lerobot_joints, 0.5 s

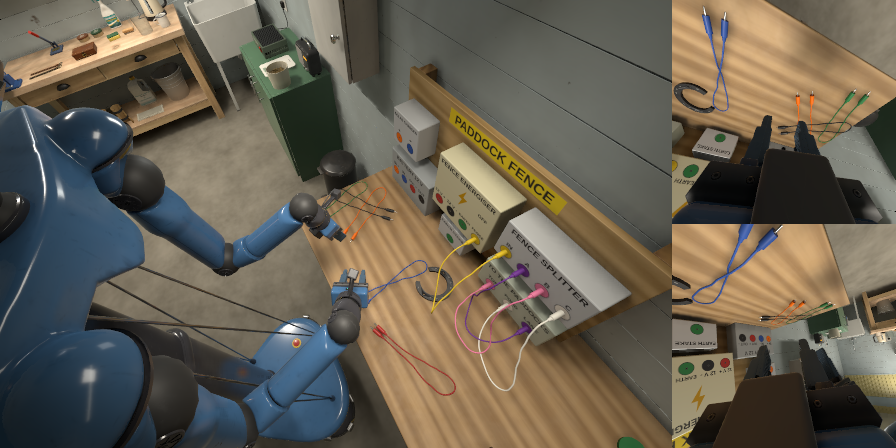R joints -14 -13 120 40 -68 132, 433 5 185, 42 71 -57, -86 50 -1, 42. L joints -14 -1 127 -10 -108 -156, 449 159 196, 32 9 -95, -25 97 1, 34. Torso joints 803. Base. Camera 344 -361 1024, 12 55 -83, 90 -41 -15
{"right_j1.pos": -13.6, "right_j2.pos": -13.2, "right_j3.pos": 120.1, "right_j4.pos": 39.7, "right_j5.pos": -67.7, "right_j6.pos": 131.5, "right_grip.pos": 45, "left_j1.pos": -14.2, "left_j2.pos": -1.4, "left_j3.pos": 126.8, "left_j4.pos": -9.8, "left_j5.pos": -108.4, "left_j6.pos": -155.9, "left_grip.pos": 37, "t1.pos": 803.0, "forward.pos": 0.0, "left.pos": 0.0, "turn_left.pos": 0.0}

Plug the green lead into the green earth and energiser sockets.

{"right_j1.pos": -13.4, "right_j2.pos": -13.3, "right_j3.pos": 120.1, "right_j4.pos": 39.9, "right_j5.pos": -67.8, "right_j6.pos": 131.3, "right_grip.pos": 45, "left_j1.pos": -14.4, "left_j2.pos": -1.4, "left_j3.pos": 126.8, "left_j4.pos": -9.9, "left_j5.pos": -108.5, "left_j6.pos": -155.7, "left_grip.pos": 37, "t1.pos": 803.0, "forward.pos": -28.9, "left.pos": 110.5, "turn_left.pos": -0.2}
